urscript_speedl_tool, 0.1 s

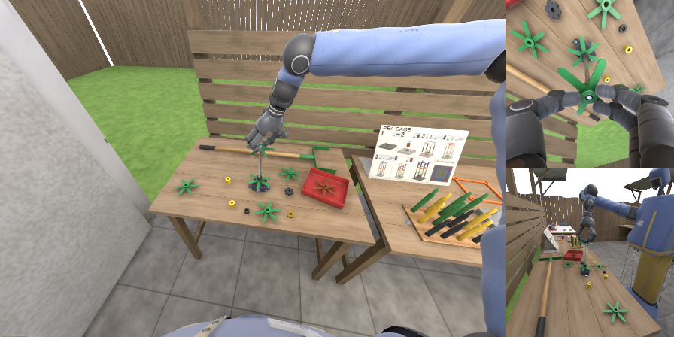R 30 421 581, -25 95 19, -81 -10 -58, 19, tips 0 -25 158, 15 18 160, -15 16 161. Base. Head 1 43. Camera 683, 0 69 73, 100 0 0

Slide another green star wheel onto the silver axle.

speedl(in_tool([0.007, -0.003, 0.023, 0.00, 0.00, 0.00]), a=5)
rq_move(248)
set_thumb([0.000, 0.000, 0.000])
set_index([0.000, 0.000, 0.000])
set_middle([0.000, 0.000, 0.000])
set_base([0.000, 0.000, 0.00])
set_head([0.00, 0.00])
